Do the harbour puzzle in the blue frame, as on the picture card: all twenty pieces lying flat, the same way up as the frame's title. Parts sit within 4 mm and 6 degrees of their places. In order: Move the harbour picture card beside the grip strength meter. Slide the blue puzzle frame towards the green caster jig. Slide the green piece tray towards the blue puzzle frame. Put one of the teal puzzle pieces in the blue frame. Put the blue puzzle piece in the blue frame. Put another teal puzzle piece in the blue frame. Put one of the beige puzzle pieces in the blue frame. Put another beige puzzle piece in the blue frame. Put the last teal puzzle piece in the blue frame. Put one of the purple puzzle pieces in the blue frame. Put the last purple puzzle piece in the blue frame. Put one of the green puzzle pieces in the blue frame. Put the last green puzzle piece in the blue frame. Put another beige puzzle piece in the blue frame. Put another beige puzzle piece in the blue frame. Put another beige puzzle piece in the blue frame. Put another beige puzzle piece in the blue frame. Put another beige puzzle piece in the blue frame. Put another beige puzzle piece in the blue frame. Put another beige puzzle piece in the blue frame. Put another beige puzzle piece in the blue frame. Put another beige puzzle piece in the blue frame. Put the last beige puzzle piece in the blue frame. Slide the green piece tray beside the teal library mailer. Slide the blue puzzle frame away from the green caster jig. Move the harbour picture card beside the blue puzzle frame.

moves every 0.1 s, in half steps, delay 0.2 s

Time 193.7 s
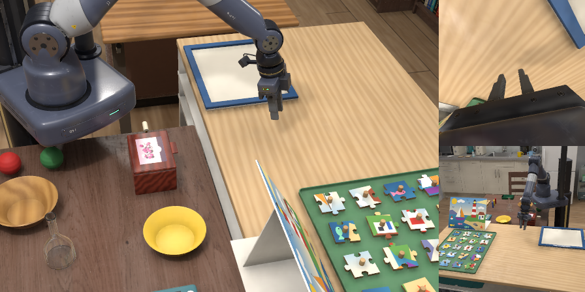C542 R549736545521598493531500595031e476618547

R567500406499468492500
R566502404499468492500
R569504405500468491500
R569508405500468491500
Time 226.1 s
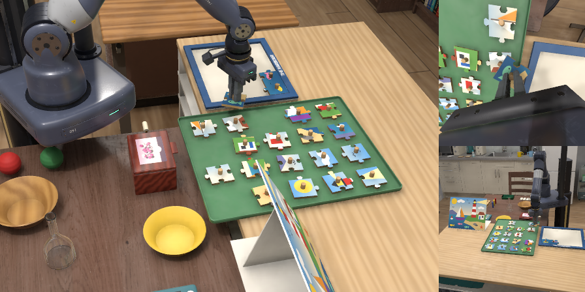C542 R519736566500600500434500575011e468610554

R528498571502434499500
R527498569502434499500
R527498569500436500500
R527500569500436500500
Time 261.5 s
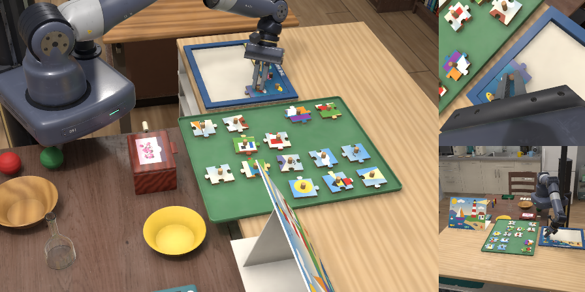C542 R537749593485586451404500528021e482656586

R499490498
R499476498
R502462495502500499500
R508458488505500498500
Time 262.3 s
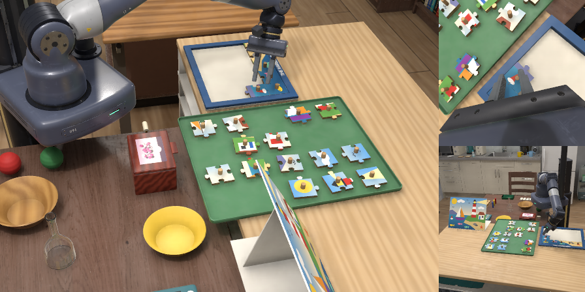C542 R540740590487589456404500529030e482646580

R563500441534506489500
R565506440535508486500
R561512446534506487500
R550516455528504489500
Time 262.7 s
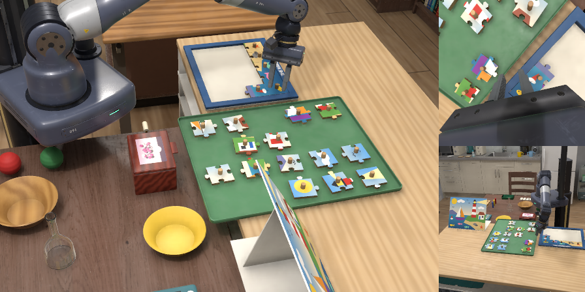C542 R551739580491597476406499533030e485643570

R537520466520504491500
R523520479513504494500
R512514488507502497500
hold
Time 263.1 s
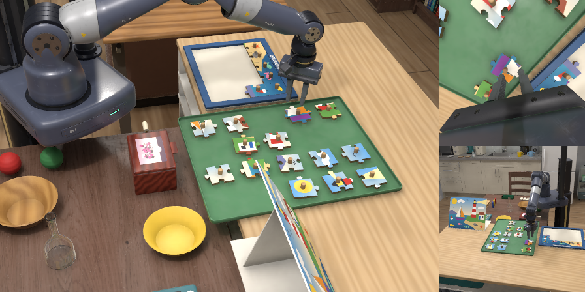C542 R563743570498600497407500537030e489645558

hold
hold
R497510499
R499520498
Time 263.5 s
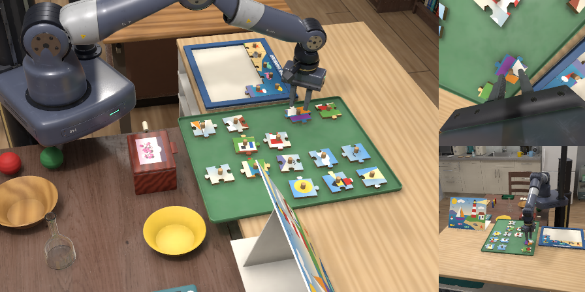C542 R565745568500600500407500538030e490647556

R499522498
R499516498
R500510500
R498506501
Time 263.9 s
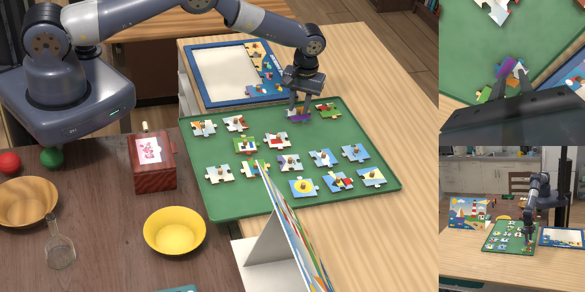C542 R565749568500600500407500538030e491650556

hold
R497500499
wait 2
R497498499500498500470
hold
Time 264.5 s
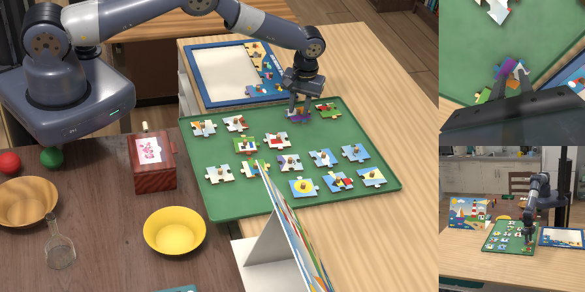C542 R565750568500600500407500538030e491651556

hold
R498498501
hold
hold
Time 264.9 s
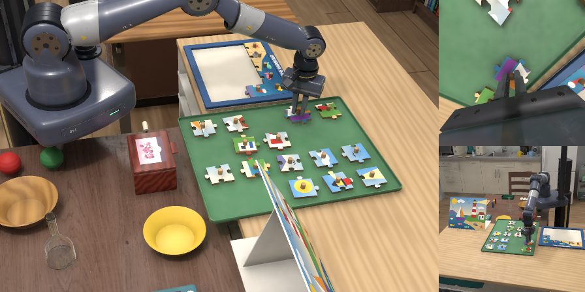C542 R565750568500600500407500537011e491651556

R497496499
R497482499
R498466501
R492454506499494498500
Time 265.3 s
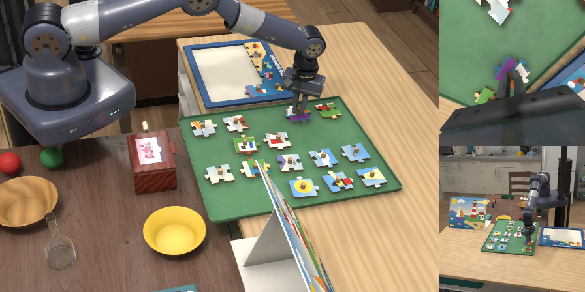C542 R565750568499600500407499537011e491651556

R485448516500484500500
R477454526500472500500
R466470537500458500500
R457482550500446500500
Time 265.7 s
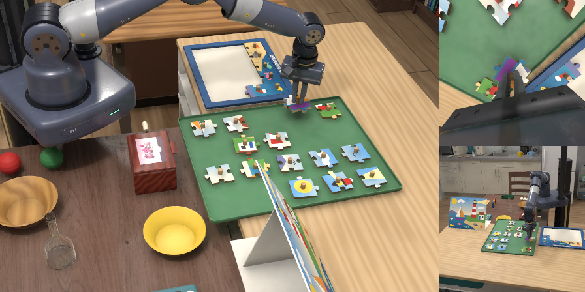C542 R562739571500600500403500525011e488642557

R452488559500438500500
R449492562500434500500
R448494561500434500500
R448498561500434500500
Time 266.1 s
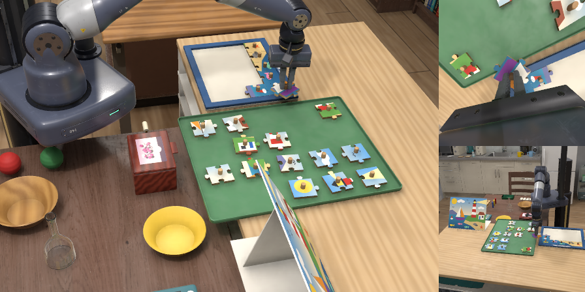C542 R554737582500600500401500486011e484635562

R448502561500432500500
R449506562500432500500
R450510560500436500500
R455514551501444502500
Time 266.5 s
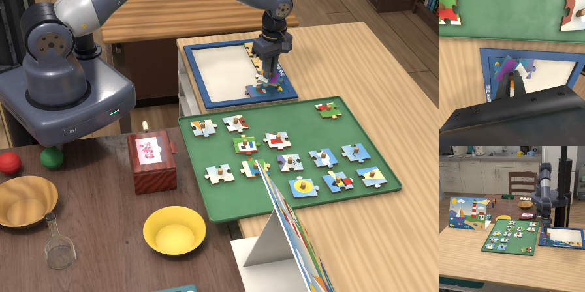C542 R543737596500600500421500439011e479630570

R464518542501454502500
R477518528502470499500
R487516515502482499500
R492510506
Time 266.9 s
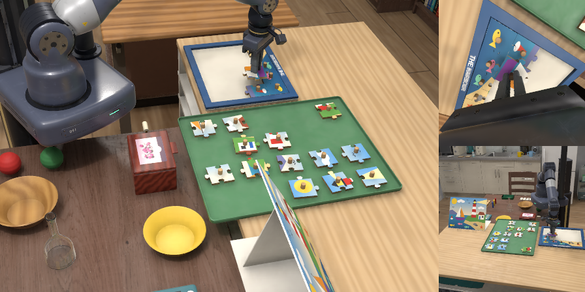C542 R535741607500600500452500412011e475630577

R495506502500496500500
hold
hold
hold
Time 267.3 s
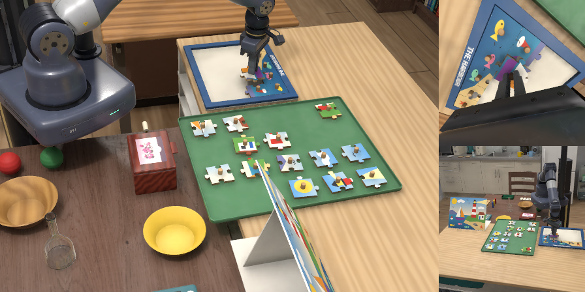C542 R534743608500600500456500410011e475630578

hold
hold
R499498498
R501498497
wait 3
R496510502
R495522504500498500500
R497522503
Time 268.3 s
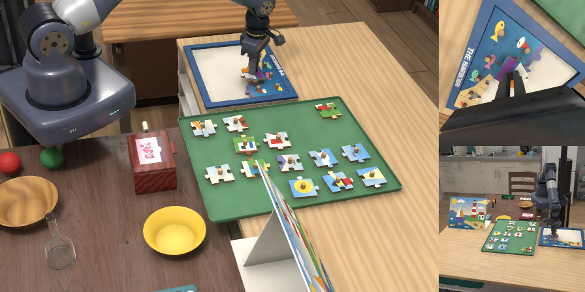C542 R534743608500600500456500410011e475630578

R498514501
R497508499
R497506499
R500508500
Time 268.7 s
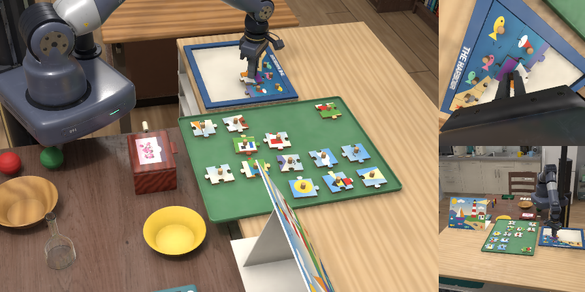C542 R534748609500600500457500410011e476633579

R500510500
hold
hold
R497502499500500500520
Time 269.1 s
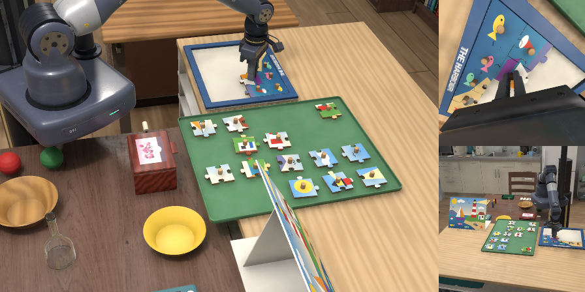C542 R534749609500600500457500410011e477635580

hold
hold
hold
R499496498
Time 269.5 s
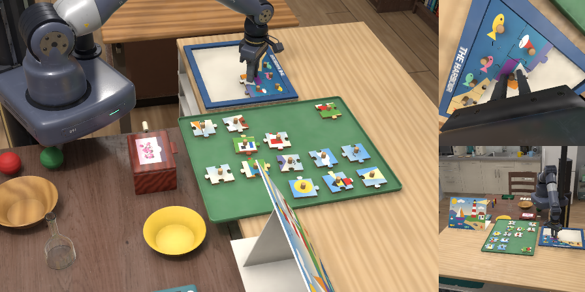C542 R533750609499600500457500410028e477635580

R499482498
R498468496
R498460486
R498458472
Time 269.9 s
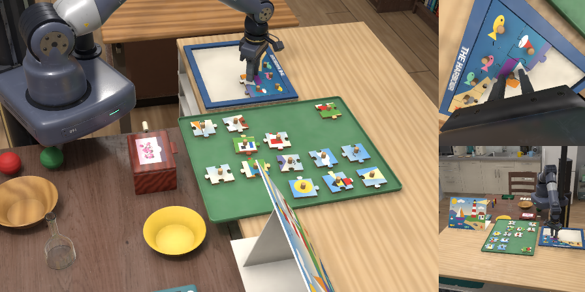C542 R533747609500600500457500410031e476633579

R499466450
R498478428
R499486406
R499490391499502498500
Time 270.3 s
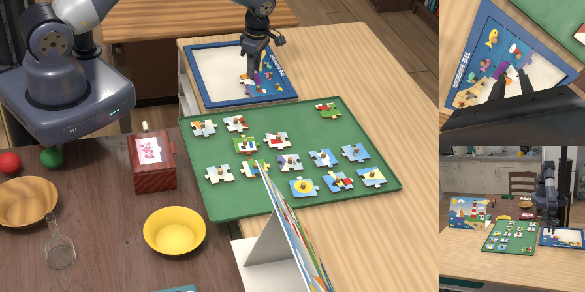C542 R533740598500600500457500410031e475625573

R497494385
R497494385
R498496384
R498498384500502500500
